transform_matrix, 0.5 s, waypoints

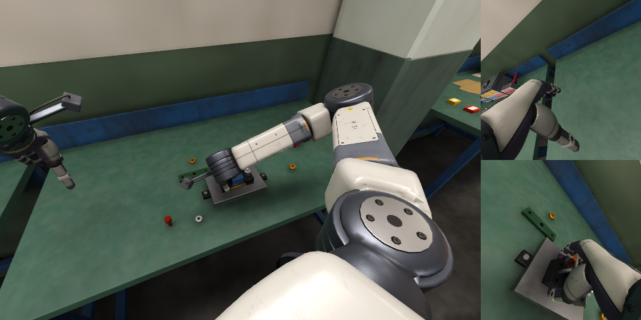R 469 -347 55, -3 -21 -98, 92 -40 5, 62, tips 15 8 124, 23 85 125, 6 85 125, -10 40 63, -22 39 56. L 625 -2 252, 0 0 -100, -100 0 0, 96, tips 15 12 123, 21 -106 124, 4 -106 125, -13 -107 122, -28 -104 102. Base. Head -46 43. Camera 108 -60 582, 51 -53 -68, -72 -69 0
right matrix: 0.399 0.916 -0.035 0.469 0.893 -0.397 -0.211 -0.347 -0.207 0.053 -0.977 0.055; gripper: 0.062; thumb: 0.015 0.008 0.124; index: 0.023 0.085 0.125; middle: 0.006 0.085 0.125; ring: -0.010 0.040 0.063; little: -0.022 0.039 0.056
left matrix: 0.001 -1.000 -0.001 0.625 -1.000 -0.001 0.000 -0.002 0.000 0.001 -1.000 0.252; gripper: 0.096; thumb: 0.015 0.012 0.123; index: 0.021 -0.106 0.124; middle: 0.004 -0.106 0.125; ring: -0.013 -0.107 0.122; little: -0.028 -0.104 0.102
base: 0.000 0.000 0.000
head: -0.803 0.752

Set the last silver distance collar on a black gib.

right matrix: 0.399 0.916 -0.034 0.467 0.896 -0.397 -0.199 -0.340 -0.196 0.049 -0.979 0.132; gripper: 0.035; thumb: 0.015 0.022 0.124; index: 0.023 0.071 0.126; middle: 0.006 0.071 0.125; ring: -0.010 0.040 0.066; little: -0.021 0.039 0.060
left matrix: 0.001 -1.000 0.000 0.625 -1.000 -0.001 0.000 -0.002 0.000 0.000 -1.000 0.253
head: -0.803 0.751
